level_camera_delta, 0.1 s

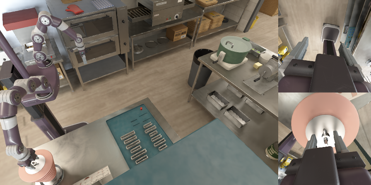R -670 1085 368, -2 100 1, 3 1 -100, 51. L -526 976 1300, 0 100 0, 34 0 -94, 94. Base. Camera 1398, 0 75 67, 100 0 0

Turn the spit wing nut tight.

R499499501500500500500 L498500502500500500500 B500500500
